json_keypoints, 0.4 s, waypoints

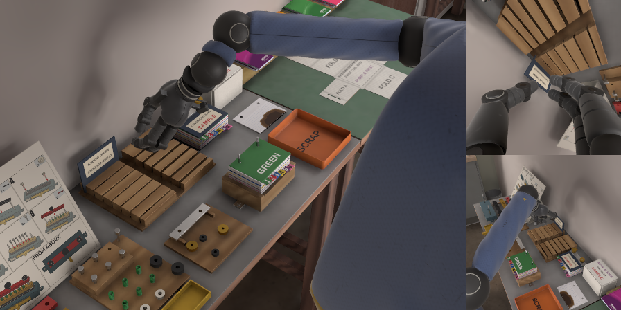R 822 96 971, 45 43 -78, -86 44 -25, 19, tips 0 -22 177, 15 20 178, -15 20 178. Base. Camera -295 657 2028, 59 -44 -67, -59 -81 0
{"arm": {"points": [768.7, 43.9, 1065.3, 839.5, 86.9, 976.3, 805.4, 104.1, 966.2], "thumb": [0.0, -21.7, 176.6], "index": [15.2, 20.4, 177.7], "middle": [-15.2, 20.2, 177.9]}, "base": [0.0, 0.0, 0.000]}

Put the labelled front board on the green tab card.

{"arm": {"points": [841.4, 144.7, 1071.5, 910.8, 172.7, 975.7, 875.7, 169.6, 957.5], "index": [15.2, 20.4, 177.6], "middle": [-15.2, 20.3, 177.9]}, "base": [-0.1, -0.1, 0.000]}
